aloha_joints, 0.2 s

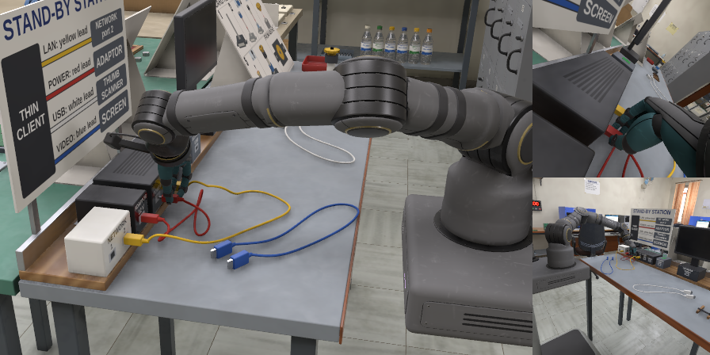R joints -46 67 -64 75 20 63 97, 570 -29 47, 14 -3 -99, -14 -99 1, 7, tips 12 29 104, 19 48 106, 3 50 105. Torso joints 515. Base. Camera 253 924 552, 14 -89 -43, -99 -17 2
[-0.802, 1.171, -1.116, 1.314, 0.344, 1.107, 1.695, 0.09, 0.012, 0.029, 0.104, 0.019, 0.048, 0.106, 0.003, 0.050, 0.105, 0.515, 0.000, 0.000, 0.000]

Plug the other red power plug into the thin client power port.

[-0.800, 1.172, -1.115, 1.311, 0.345, 1.106, 1.695, 0.00, 0.016, 0.049, 0.096, 0.017, 0.034, 0.100, 0.003, 0.043, 0.102, 0.515, 0.000, 0.000, 0.000]
